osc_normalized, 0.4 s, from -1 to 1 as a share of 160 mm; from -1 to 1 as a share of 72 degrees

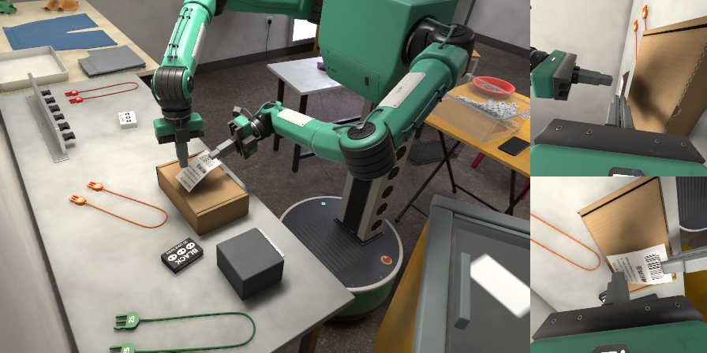R 709 13 153, 1 11 -99, -98 18 1, 0. L 623 19 146, 96 6 -28, -28 -1 -96, 0. Base. Camera 1004 778 744, -46 -64 -62, -83 55 5

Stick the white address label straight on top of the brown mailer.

[-0.020, 0.002, -0.095, 0.001, 0.001, -0.014, 1.00, -0.019, -0.022, -0.083, 0.000, -0.006, -0.007, 1.00, 0.000, 0.000, 0.000]
